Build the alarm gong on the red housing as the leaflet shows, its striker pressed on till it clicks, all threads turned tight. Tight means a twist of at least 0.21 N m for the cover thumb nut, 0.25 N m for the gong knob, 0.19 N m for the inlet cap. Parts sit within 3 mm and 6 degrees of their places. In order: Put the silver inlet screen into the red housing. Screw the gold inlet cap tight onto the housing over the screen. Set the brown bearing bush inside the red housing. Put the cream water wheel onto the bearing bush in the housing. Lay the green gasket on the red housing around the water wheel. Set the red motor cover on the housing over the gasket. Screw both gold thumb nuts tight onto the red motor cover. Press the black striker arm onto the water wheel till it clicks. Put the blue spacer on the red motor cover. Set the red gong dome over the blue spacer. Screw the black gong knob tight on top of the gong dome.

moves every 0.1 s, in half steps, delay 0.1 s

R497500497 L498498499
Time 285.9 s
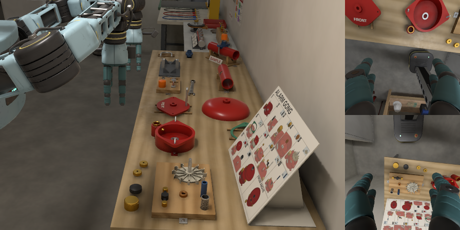C524 R464597500500600500489500599112t519434631i519566631m481566631r481434631e442555427 L465612613500600500510500401112t519566631i519434631m481434631r481566631e393569637

B502502500
B506508498
B512516496
B518524495
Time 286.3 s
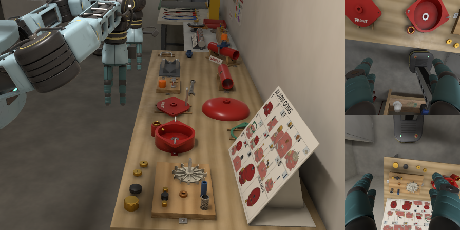C524 R464597500500600500490500599112t519434631i519566631m481566631r481434631e443555428 L466612614500600500510500401112t519566631i519434631m481434631r481566631e394569638

R503500510 L502504508 B525531494
B530537492
B534543491
L498500501 B538548490
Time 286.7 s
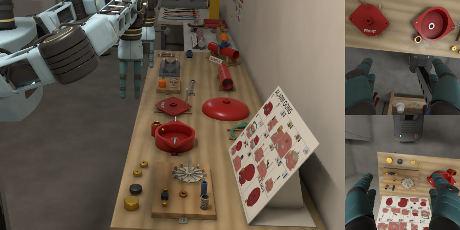C524 R474597514500600500492500600112t519434631i519566631m481566631r481434631e450555440 L478612627500600500508500400112t519566631i519434631m481434631r481566631e405569650

B541552489
B543554488
B544555488
B545556488
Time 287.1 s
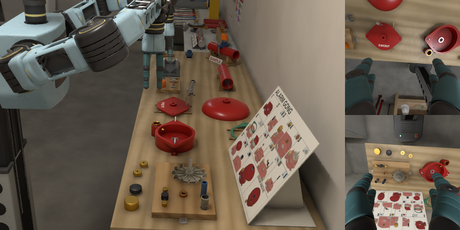C524 R489597534500600500495500600112t519434631i519566631m481566631r481434631e462555460 L497612647500600500505500400112t519566631i519434631m481434631r481566631e424569672

B544555489
B542553489
B539549489
B536545490
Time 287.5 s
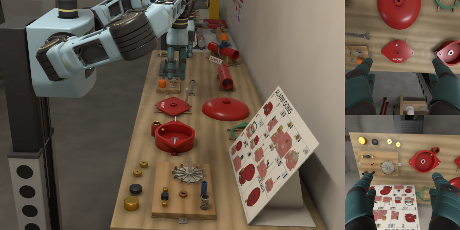C524 R506597554500600500498500600112t519434631i519566631m481566631r481434631e476555481 L517613667500600500501500400112t519566631i519434631m481434631r481566631e445569694

B532540492
B527534493
B521527494
B515520495
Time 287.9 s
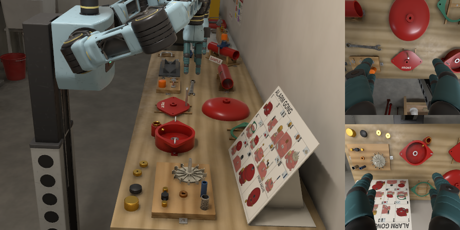C524 R518597568500600500501500600112t519434631i519566631m481566631r481434631e487555497 L532613680500600500499500400112t519566631i519434631m481434631r481566631e461569711

B509512497
hold
hold
hold
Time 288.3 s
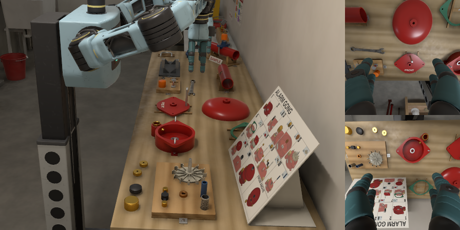C524 R521597571500600500502500600112t519434631i519566631m481566631r481434631e491555501 L536612684500600500498500400112t519566631i519434631m481434631r481566631e467569716

hold
hold
hold
R498506501e500508500 L498506501e502506499
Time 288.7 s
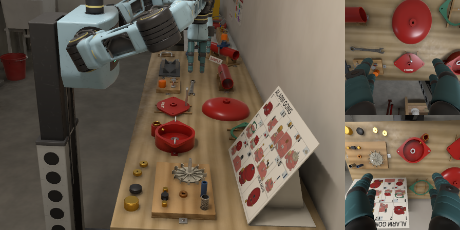C524 R521597571500600500502500600112t519434631i519566631m481566631r481434631e491555502 L536612683500600500498500400112t519566631i519434631m481434631r481566631e467569716

R495518497e500522500 L495518497e502520499
R494534495e500536500 L494532495e504534499
R496540495e500542500 L497538497e504540499
R499532498e501534502 L499530498e504534499
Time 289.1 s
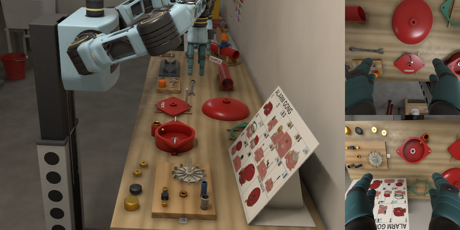C524 R520600571500600500502500600112t519434631i519566631m481566631r481434631e491558502 L535616683500600500498500400112t519566631i519434631m481434631r481566631e467571716

R499518498
hold
hold
hold
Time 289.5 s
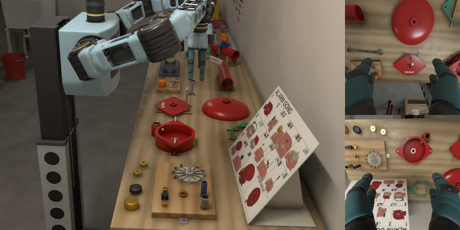C524 R521604571500600500502500600112t519434631i519566631m481566631r481434631e491562502 L536619683500600500498500400112t519566631i519434631m481434631r481566631e467576716

R500514473500506500500t500512500i500488500m500488500r500512500 L507514475500486500500t500488500i500512500m500512500r500488500
R505532446500510500500 L518532449500470500500
R511554411500518500500t500511500i500489500m500489500r500511500 L533554415500450500500t500489500i500511500m500511500r500489500
R515570383500524500500t500510499i500490499m500490499r500510499 L542568389500436500500t500489499i500510499m500510499r500489499
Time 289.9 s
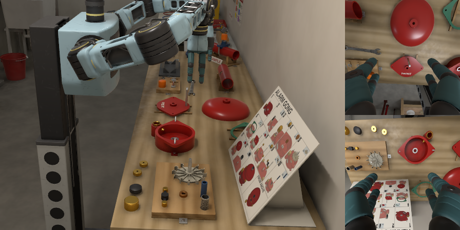C524 R521606567500600500505500600095t519445631i519556632m481556632r481444632e490563499 L537622679499600500508500400095t519555631i519444632m481444632r481556631e469575715

R516580366500526500500t500511500i500490500m500490500r500510500 L547578373500426500500t500489500i500511500m500511500r500489500
R516584359500528500500t500511500i500489500m500489500r500511500e431552416 L549584366500420500500t500489500i500511500m500511500r500489500e595494427
R514586360500528500500t500512500i500489500m500489500r500511500e427550424 L549586366499418498500t500488500i500512500m500512500r500488500
R514586360500530500500t500511500i500489500m500489500r500511500e426548435 L549586366499418498500t500488500i500511500m500511500r500489500
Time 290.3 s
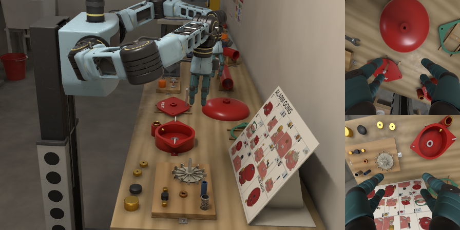C524 R524619546500600500519500598071t519458631i519544631m481544631r481456631e481572486 L545634660499600500546501411070t519542631i519456631m481456631r481544631e482575706

R514586360498530501500t500512500i500489500m500489500r500511500e429548444 L550586368499418496500t500488500i500511500m500511500r500489500
R516586359498530499500t500512500i500489500m500489500r500511500e432544454 L551588365499418498500t500488500i500512500m500512500r500488500
R516586359498530499500t500505500i500488500m500488500r500512500 L551588365499418498500t500488500i500512500m500512500r500488500
R516586359498528499500t500505500i500495500m500495500r500505500 L551588365499418498500t500495500i500512500m500512500r500488500
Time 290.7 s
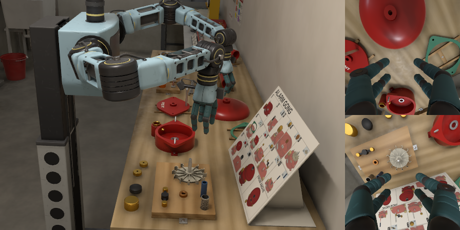C524 R527633524500600501535499594043t519472631i519532632m481532632r481468632e469580476 L554648639499600500580501440042t519527631i519469631m481469631r481531631e496576691

R516584359498528499500i500494500m500494500r500506500 L550586368499420496500t500495500i500506500m500506500r500494500
R516584359498528499500t500509498i500489497m500489497r500511497 L547582373499422496500i500506500m500506500r500494500
R517584361498530499500t500501499i500498499m500498499r500502499 L540568392499434496500t500491497i500512496m500512496r500488496
R516580366498528499500t500499500i500501500m500501500r500499500 L531554415499448496500t500499499i500502499m500502499r500498499
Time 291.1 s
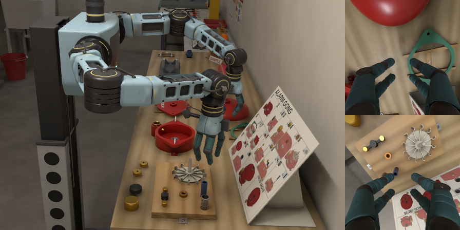C524 R530647501500600501549500587028t519478630i519522631m481522631r481478631e460585471 L562662618499600500598501480026t519521631i519478631m481478631r481522631e506584669

R511568386498524499500i500503501m500503501r500497501 L520532448499466496500t500501500
R509552414498518499500 Li500497501m500497501r500503501
R505530448498512499500 Lr500502501
hold
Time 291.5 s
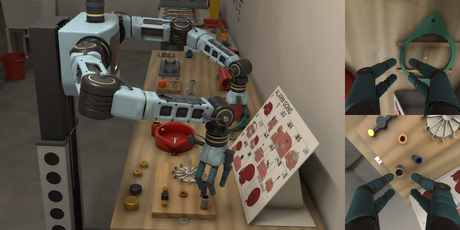C524 R532658483499600501560500580033t519476631i519525631m481525631r481475631e457588470 L565668608500600500600500499023t519520631i519480630m481480630r481520630e508590656

L497500503
hold
hold
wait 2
L495498504
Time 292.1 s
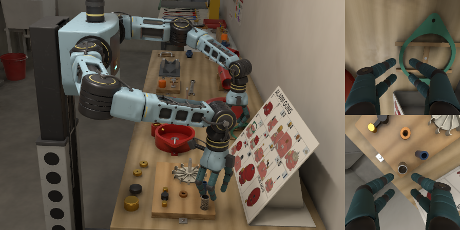C524 R532659481500600500562500579033t519476631i519525631m481525631r481475631e457589470 L565668608500600500600500499023t519520631i519480631m481480631r481520631e508590656

R497496505
L495498504
hold
L497498503
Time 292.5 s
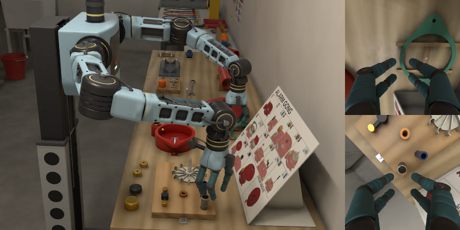C524 R532659481500600500562500579033t519476631i519525631m481525631r481475631e457589470 L565668609500600500600500499023t519520631i519480631m481480631r481520631e508590656

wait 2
R497512503
R495526504
R493538504
R494544502
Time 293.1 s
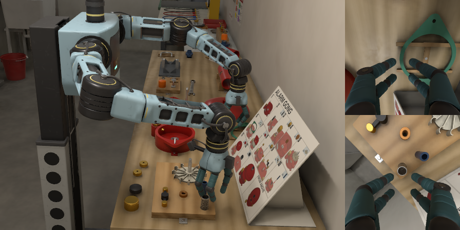C524 R532662481500600500562500579033t519476631i519525631m481525631r481475631e458589470 L565668609500600500600500499023t519520631i519480631m481480631r481520631e508590656

R494538502e513500502
R496530501
R497516503
R497508503
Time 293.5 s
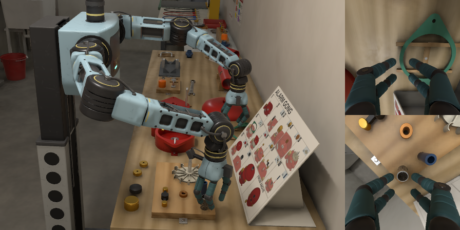C524 R531668481500600500562500579033t519476631i519525631m481525631r481475631e459590471 L565668609500600500600500499023t519520631i519480631m481480631r481520631e508590656

hold
hold
hold
Rt500506500i500494500m500494500r500506500
Rt500512500i500488500m500488500r500512500
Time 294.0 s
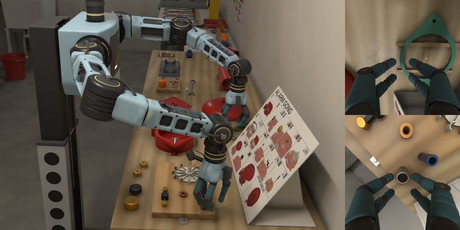C524 R531669481500600500562500579032t519476631i519525631m481525631r481475631e459590471 L565668609500600500600500499023t519520631i519480631m481480631r481520631e508590656

Rt500511500i500488500m500488500r500512500
Rt500503499i500495498m500495498r500505498
Rt500504497i500491496m500494497r500506497
Rt500507496i500487494m500491495r500509495
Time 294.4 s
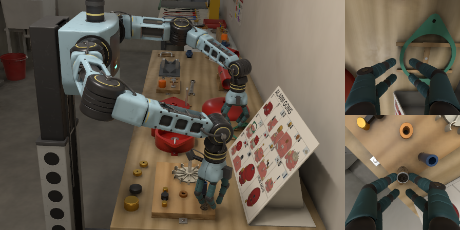C524 R531669481500600500562500579019t519483631i519518632m481514630r481486630e459589471 L565668609500600500600500499023t519520631i519480631m481480631r481520631e508590656

R499496502m500492497r500508497
R499488502t500509498i500487496m500494498r500506498
R499476502
R499464502
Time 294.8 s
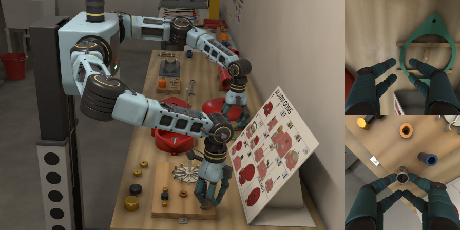C524 R531668481500600500562500579017t519484631i519517631m481507627r481493627e459589471 L565668609500600500600500499023t519520631i519480631m481480631r481520631e508590656

R499454502
R497432503
R494410508500496500500
R484396536500478500500
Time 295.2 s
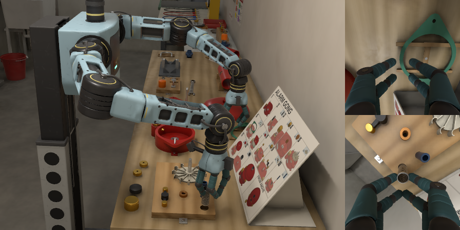C524 R532660481500600500562500579017t519484631i519518631m481507627r481493627e457588470 L565668609500600500600500499023t519520631i519480631m481480631r481520631e508590656

R471396571500456500500
R458422611500430500500
R448454639501412502500 L497498503
R441482656501400502500
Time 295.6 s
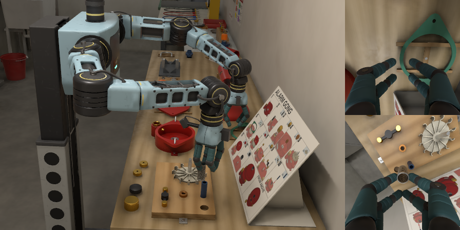C524 R527645492501600500540500592017t519484631i519518631m481507627r481493627e454587469 L565668609500600500600500499023t519520631i519480631m481480631r481520631e508590656

R437494663501394502500
R435500666501394502500e544486516
R435500666501394502500
R435500666501394502500
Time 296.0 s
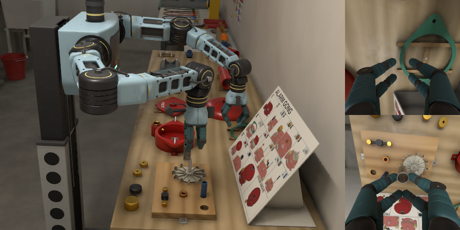C524 R518644518500600499485501599017t519484631i519518631m481507627r481493627e457586470 L565668609500600500600500499023t519520631i519480631m481480631r481520631e508590656

R435500666501392502500
R435500666502392501500e603478559
R434502668502392501500e615476576
R433504666502394501500e618476592
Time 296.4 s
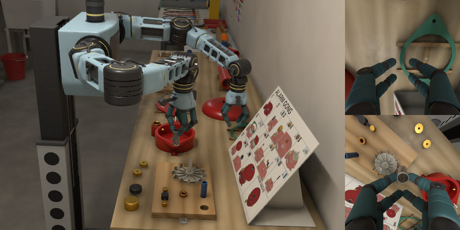C524 R509644544501600499432501574017t519484631i519518631m481507627r481493627e471583476 L565668609500600500600500499023t519520631i519480631m481480631r481520631e508590656

R433506666502394501500
R433510666502394501500
R434510668502394501500
R434512668502394501500
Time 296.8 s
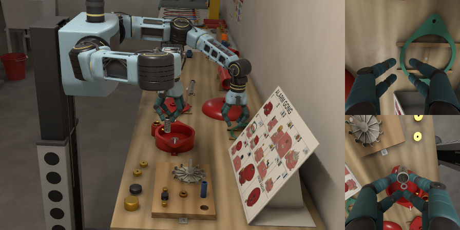C524 R500645570501600499403501524017t519484631i519518631m481507627r481493627e490579493 L565668609500600500600500499023t519520631i519480631m481480631r481520631e508590656

R431512667502394501500e574506676
R433514664502394501500e555508674
R435516658502398501500e534510669
R448530624502420501500
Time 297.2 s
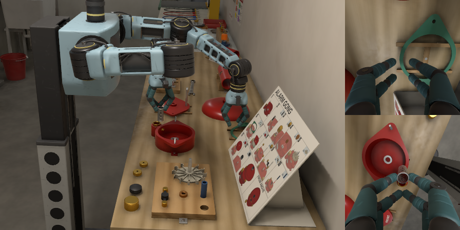C524 R490647596500600499406500467017t519484631i519518631m481507627r481493627e504579520 L565668609500600500600500499023t519520631i519480631m481480631r481520631e508590656

R462542582502446501500
R479538542
hold
hold
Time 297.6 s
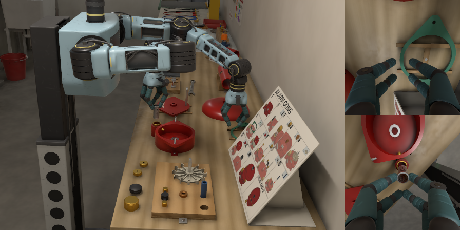C524 R485652610500600499419499441017t519484631i519518631m481507627r481493627e506583538 L565668609500600500600500499023t519520631i519480631m481480631r481520631e508590656

R496502501
hold
hold
hold
R498500499
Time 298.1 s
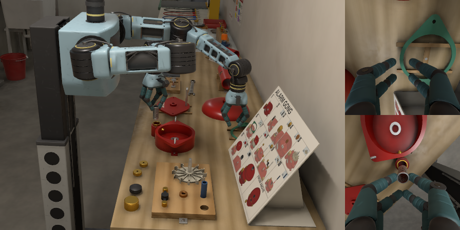C524 R485653610500600500420500440017t519484631i519518631m481507627r481493627e506583539 L565668609500600500600500499023t519520631i519480631m481480631r481520631e508590656

R497502497
hold
R497500497
hold
hold
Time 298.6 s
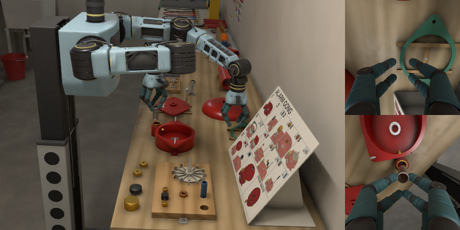C524 R484653610500600500420500440017t519484631i519518631m481507627r481493627e506584538 L565668609500600500600500499023t519520631i519480631m481480631r481520631e508590656

hold
R499502498
R501506498
R503510497t500507497i500486494
R505510496
R505512496
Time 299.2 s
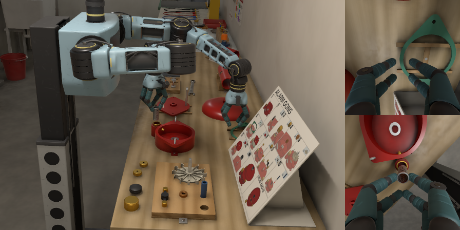C524 R485654609500600500420500440017t519484631i519518631m481507627r481493627e506584538 L565668609500600500600500499023t519520631i519480631m481480631r481520631e508590656

R503512497
R499512498
R498512499
R498510499
